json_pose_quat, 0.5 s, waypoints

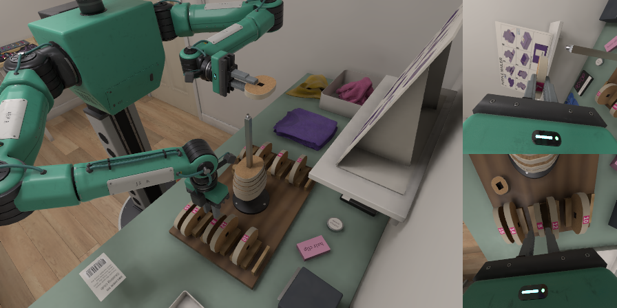R 599 -182 147, 2 0 -100, 100 0 2, 24. L 591 60 422, 100 -1 -10, -10 0 -100, 15. Base. Camera 931 -480 776, -46 57 -69, 82 57 -7
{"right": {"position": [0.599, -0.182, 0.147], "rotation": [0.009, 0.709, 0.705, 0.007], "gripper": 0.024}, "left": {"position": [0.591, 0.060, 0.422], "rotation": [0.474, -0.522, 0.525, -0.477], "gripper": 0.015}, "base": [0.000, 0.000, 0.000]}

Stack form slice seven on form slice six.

{"right": {"position": [0.600, -0.184, 0.133], "rotation": [0.000, 0.709, 0.706, -0.002]}, "left": {"position": [0.597, -0.012, 0.402], "rotation": [0.496, -0.499, 0.506, -0.499], "gripper": 0.008}}
